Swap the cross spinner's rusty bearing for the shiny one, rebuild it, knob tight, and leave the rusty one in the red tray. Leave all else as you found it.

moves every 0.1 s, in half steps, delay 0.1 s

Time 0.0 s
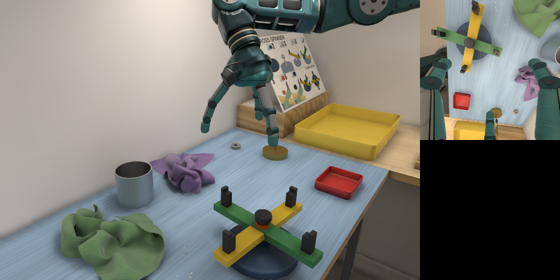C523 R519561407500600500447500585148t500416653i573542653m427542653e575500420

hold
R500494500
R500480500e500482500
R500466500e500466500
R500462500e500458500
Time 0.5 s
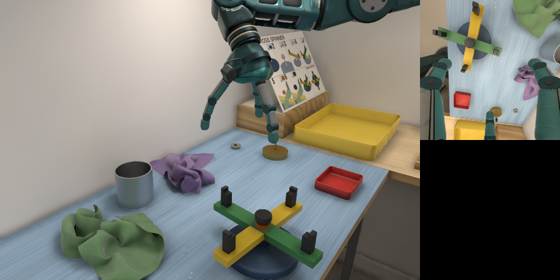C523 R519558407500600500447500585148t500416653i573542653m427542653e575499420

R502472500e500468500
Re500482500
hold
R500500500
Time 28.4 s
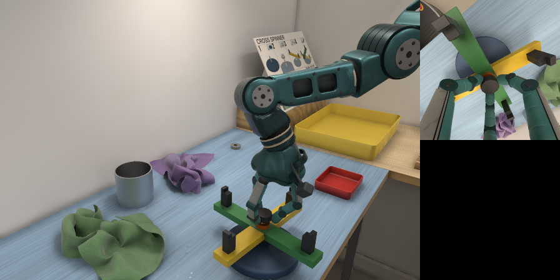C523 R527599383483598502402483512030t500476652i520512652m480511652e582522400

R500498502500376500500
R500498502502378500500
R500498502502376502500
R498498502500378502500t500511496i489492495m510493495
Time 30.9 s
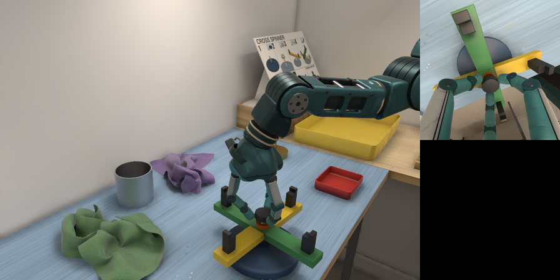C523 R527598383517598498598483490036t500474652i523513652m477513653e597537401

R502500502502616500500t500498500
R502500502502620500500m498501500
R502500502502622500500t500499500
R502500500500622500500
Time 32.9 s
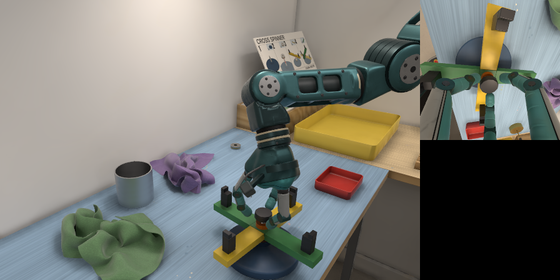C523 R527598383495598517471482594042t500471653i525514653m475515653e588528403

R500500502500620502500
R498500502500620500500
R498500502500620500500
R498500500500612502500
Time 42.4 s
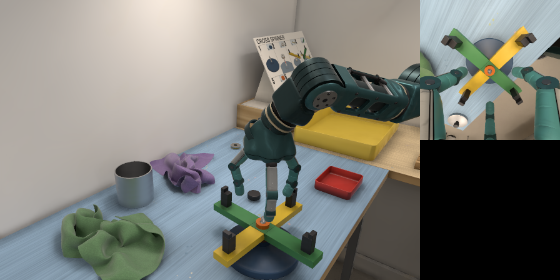C523 R527589381500600500585499448091t500445652i547527653m454527653e603540397

R500514486500498500500
hold
hold
R502500502
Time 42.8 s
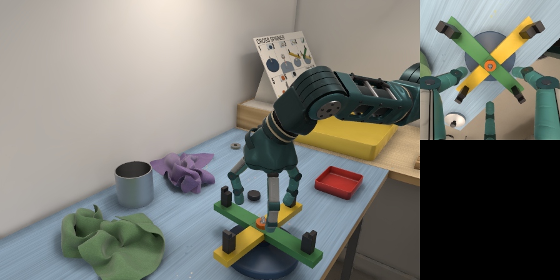C523 R527591378500600500586500449091t500445652i547527653m454527653e602539395

R502504502t500503500i498499500m502499500
R502522500t500505500i496498500m504498500
R500542500t500505500
R500550498t500505500i496498500m504498500
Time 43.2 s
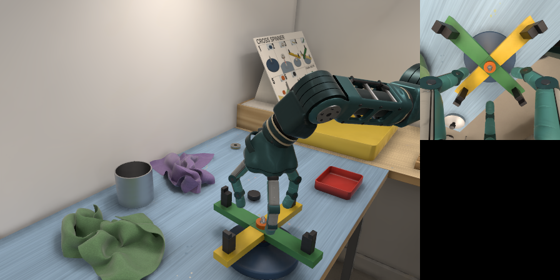C523 R527594378500600500586500449086t500449652i544526653m456525653e603539396

R500546498t500505500i496498500m504497500
R500538498t500505500i496497500m504497500
R500530500t500505500i496497500m504497500
R500522500t500504500i496497500m505497500
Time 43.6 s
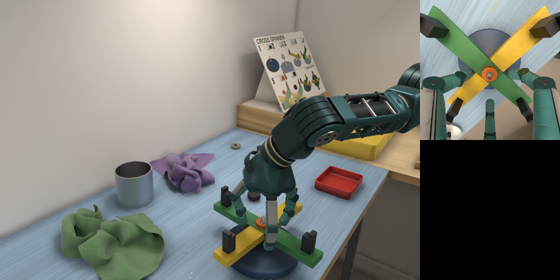C523 R527603378500600500586499449075t500455652i540523653m461523653e602539395

R500516500t500505500i496497500m505497500
R500508502t500501500i495497500m505497500
Rt500499500m505497500
Ri500500499m505497500
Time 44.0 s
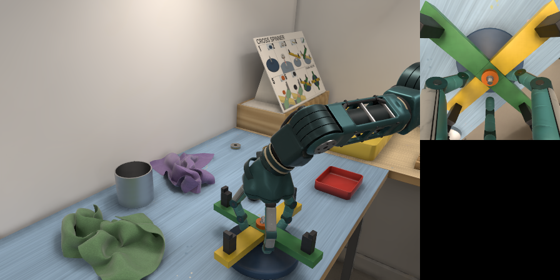C523 R527606378500600500586500449065t500458652i536521653m466520653e602538395

R500500502i501501500m505497500
Rm505497500
Rm505497500
Rm505497500
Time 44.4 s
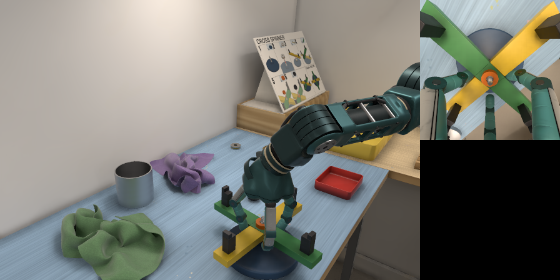C523 R527606378500600500586500449061t500457652i536521653m472516653e602539395

Rm505497500
Rm505497500
Rm505497500
Rm505497500
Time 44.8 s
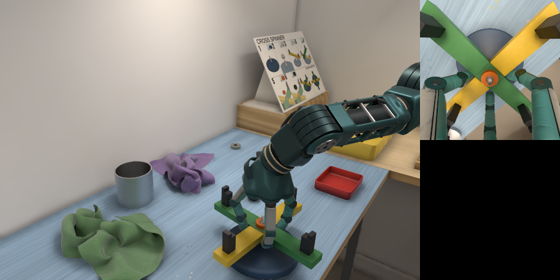C523 R527606378500600500586500449057t500457652i536521653m477513653e602539395

Rm505497500
Rm505497500
Rm505497500
Rm505497500
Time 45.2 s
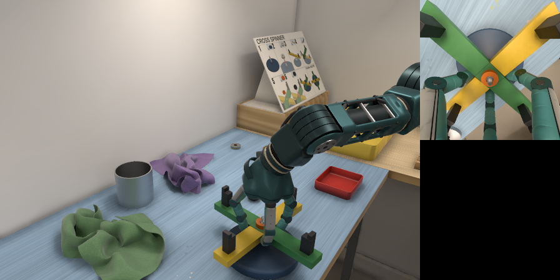C523 R527606378500600500586500449052t500457652i536521653m484509653e602539395

Rm505497499
Rt500501500i498499500m502499499
Rt500508499i489494497m510494494
Rt500515497i480489494m518490489
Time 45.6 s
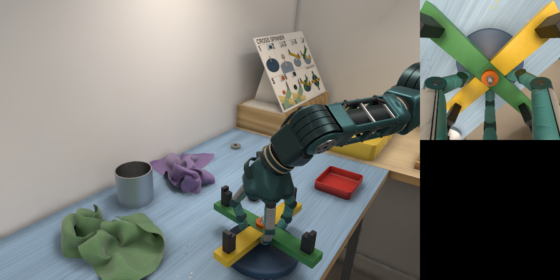C523 R527606378500600500586500449049t500458652i536521653m487508653e602539395

Rt500519495i476486491m523487484
R500500500
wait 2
R500484500
R500468500
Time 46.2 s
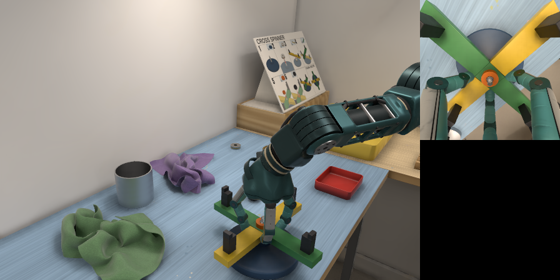C523 R527606378500600500586500449045t500461652i534519652m488507652e602539395

R500448500
R503436505
R517442525500508500500
R534462547500516500500
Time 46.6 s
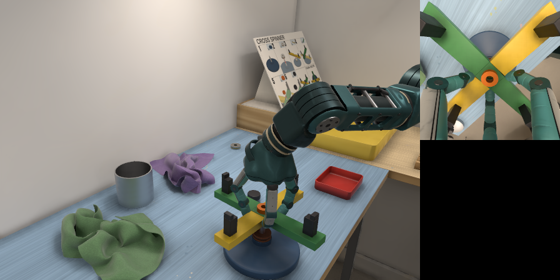C523 R528595379500600500586500449045t500461652i534519652m488507652e603540396

R547482567500522500500
R552494576500526500500
R554500578502530498500m521488486
R554500580502532498500
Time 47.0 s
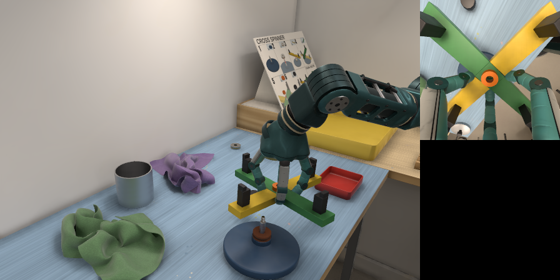C523 R537592393500600499576500435045t500461652i534519652m489507652e611546402

R554500578502532498500
R554504576500532500500
R547518567500534500500
R537538554500534498500
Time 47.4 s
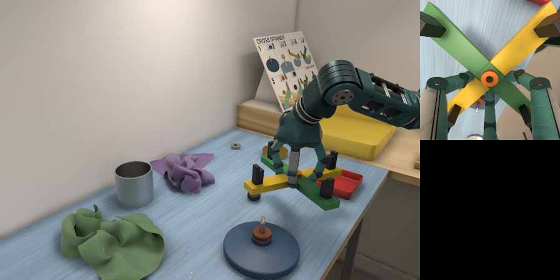C523 R549593409499600499558500419045t500461652i534519652m488507652e621550409

R522556531502530498500
R507566511502526498500
R500566500502524498500
R498560498502520500500
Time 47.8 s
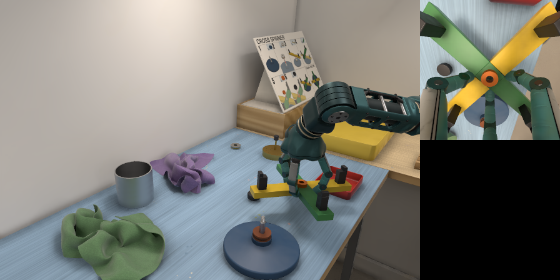C523 R553605414500600499540499408045t500461652i534519652m488507652e625552411

R500554498
R502548500500504500500
R502534500i476488491m521489486
R500520500t500517495i476488492
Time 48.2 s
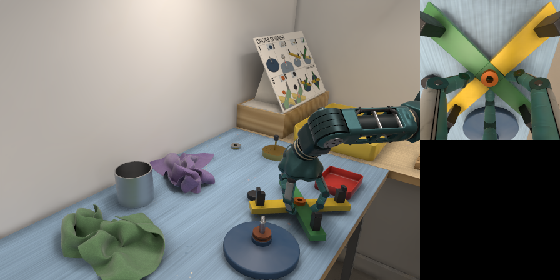C523 R553617414500600500533500406045t500461652i534519652m488507652e623551411

R500508500i476488492
R500502500i476488492
Ri476488492
Ri476488492
R500500500t500513496i482491494m516491490
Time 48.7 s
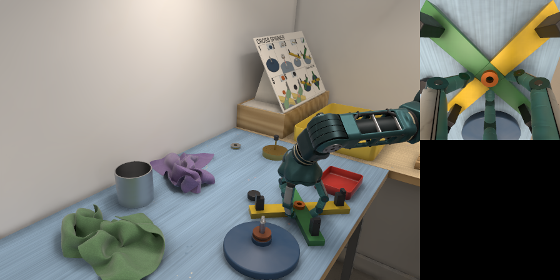C523 R553619414500600500533500406045t500461652i534519652m488507652e622551410

Rt500504499i494497499m506497497
R500500498t500499500i501500500m499500500
Rt500499500
Rt500499500i501501500m499501500
Rt500498500i501501500m498501500
Rt500494500i505503500m493504500
R500500498t500492500i507504500m486508500
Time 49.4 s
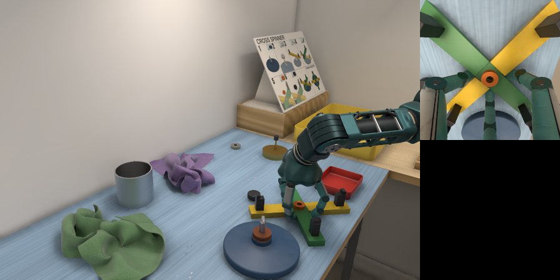C523 R553619414500600500533500406050t500458652i536521652m486508652e622551410

R500496498t500495500i504502500m484509500
R500478498t500500501i501500500m483510500
R500458500t500503500i497498500
R498438498t500504500i496498500
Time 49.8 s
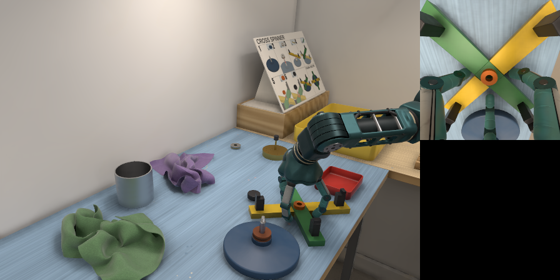C523 R553617413500600500533500406071t500452652i541524652m470517652e622551410

R493426493t500504500i496498500
R476428470t500504500
R455440445
R443452432t500501500
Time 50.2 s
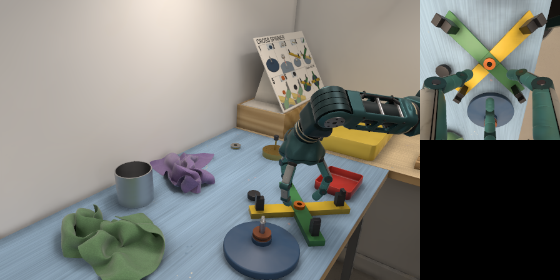C523 R552605412500600500533500406070t500456652i538522652m464521652e621550409

R437460427
R439470427
R443480430
R450492441
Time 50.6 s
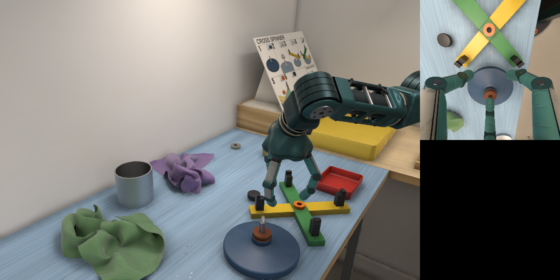C523 R538595396500600500533500406068t500458652i537521652m463521652e606542401

R458498450
R467502461
R476504470
R488502484
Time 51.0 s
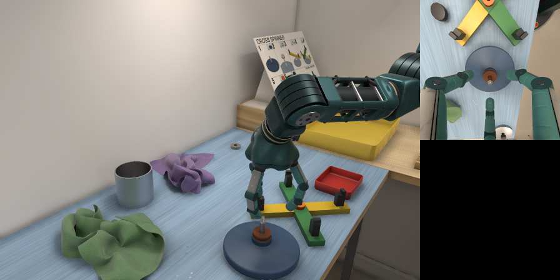C523 R529594385501600500533500406068t500458652i537521652m463521652e595533394

hold
R500500500
hold
hold
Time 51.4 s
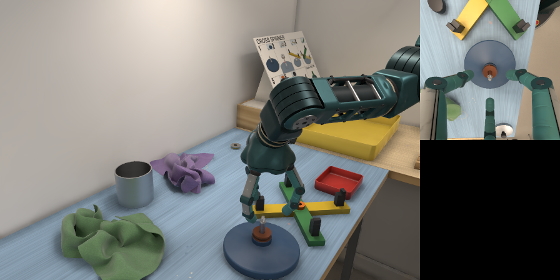C523 R527594383500600500533500406068t500458652i537521652m463521652e593531392

R500522500t500503500i498499500m502499500
R500544500t500505500i496498500m504498500
R500550500t500505500i496498500
R500544500t500505500i496498500m504498500
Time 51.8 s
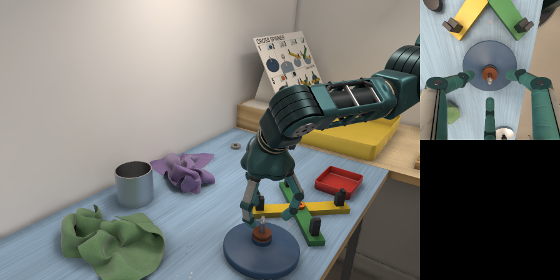C523 R527599383501600500533500406064t500460652i535520652m465520652e593530392

R500538500t500505500i496498500m504498500
R500530500t500505500i496498500m504498500
R500524500t500505500i496498500m504498500
R500516500t500505500i496498500m504498500
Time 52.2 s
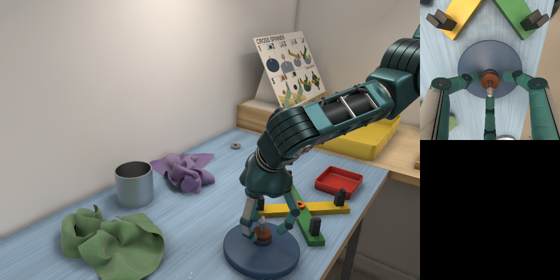C523 R527607383501600500533500406053t500467652i531518652m470518652e590527391

R500508500t500505500i496498500m504498500
Rt500505500i496498500m504498500
Rt500505500i496498500m504498500
Rt500505500i496498500m504498500
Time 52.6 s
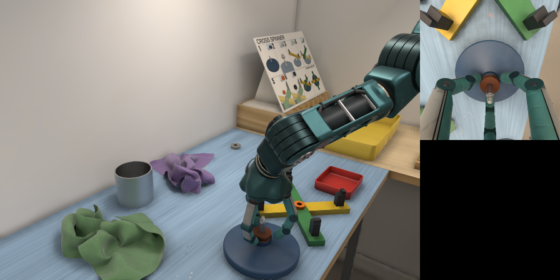C523 R527609383500600500533500406042t500473652i526515652m474515652e589525390

Rt500499500i496498500m504498500
Ri496498500m504498500
Ri499499500m499500500
Rt500506498i496498498m505497498
Rt500508498i493496497m507496497
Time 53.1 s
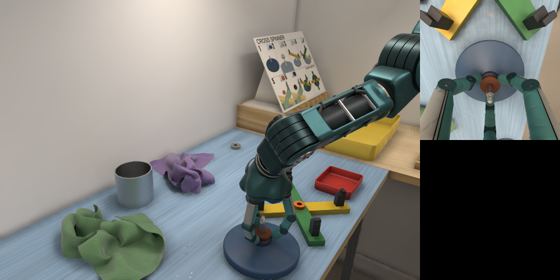C523 R527609383500600500533500406036t500473653i522513653m477513653e589525390

Ri495497498m506497498
Ri494497497m507496497
Rt500507498i492496497m508495497
Rm509495496
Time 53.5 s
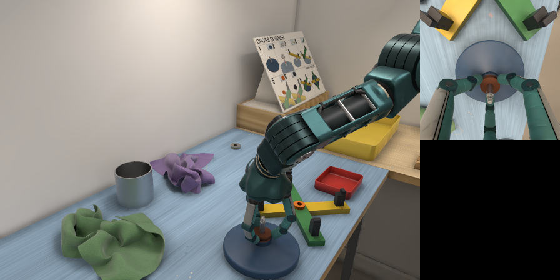C523 R527609383500600500533500406033t500476652i521512652m478513652e589525390

hold
Rt500507497i492496497
R500496500
R500482500
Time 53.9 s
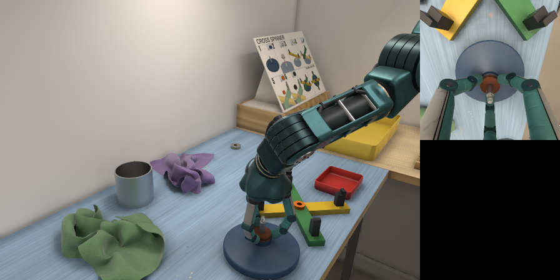C523 R527609383500600500533500406033t500476653i521512652m478513652e589525390

R500462500
R500440500
R505428505
R526440530500504500500t500508497i491495496m510495496
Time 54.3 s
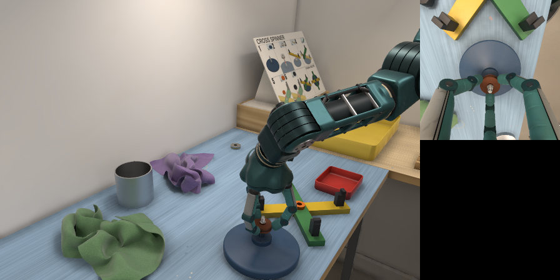C523 R527602383500600500533500406033t500476652i521512652m478513652e592529392

R551462557500508500500t500509497i489495496m511495496
R568482576500510500500t500510496i488494495m512494495
R575492583500512498500i488494495m512494495
R579498588500514498500i489494495m512494495
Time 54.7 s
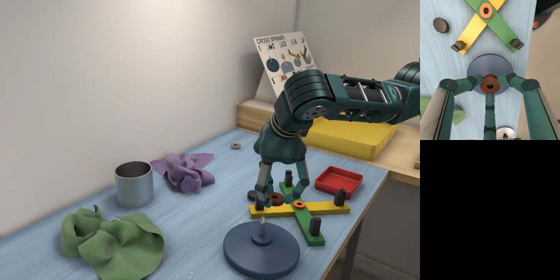C523 R536593393499600500529500404032t500476652i521512652m478513652e603540399

R577500585500516498500t500510496i489494495m512494495
R577502585500516498500
R573502583502516500500i488495495m513494495
R575502583502518500500i488495495m513494495
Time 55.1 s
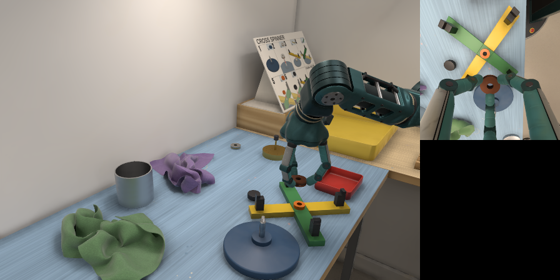C523 R552592410500600499518499402032t500476652i521512652m478513652e618549408

R575500583500518498500i488495495m513494495
R577500585500518498500i488495495m512495495
R575506583502518498500i488495495m512495495
R570522576502518500500i488495495m513495495
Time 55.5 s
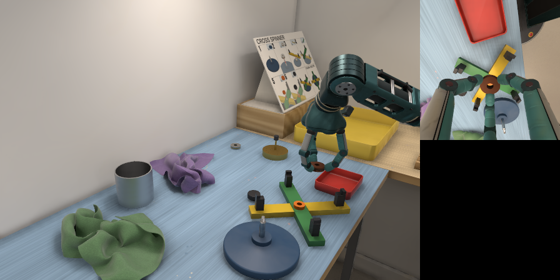C523 R566592426500600499507499400032t500476652i521512652m478513652e633554415

R561540569502518500500i488495495m513495495
R553548558500516498500i488495495m513495495
R546548551500516498500i488495495m513495495
R539544542502514500500i488495495m513495495
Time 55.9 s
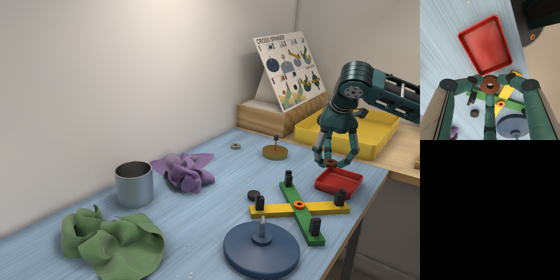C523 R582599442500600499493499400032t500476652i521512652m478513652e645555416

R534538535502512500500i488495495m513495495
R524530528502512500500i488495495m513495495
R517522521502510500500i488495495m513495495
R509512511i488495495m513495495
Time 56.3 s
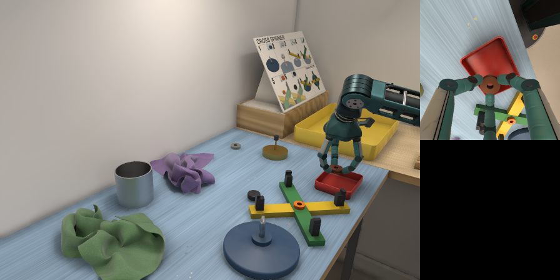C523 R589608450500600499483499401032t500476652i521512652m478513652e650555416

R504504503i488495495m513495495
Rt500511496i488495495m513495495
Ri488495495m513495495
R500502500i488496495m513495495
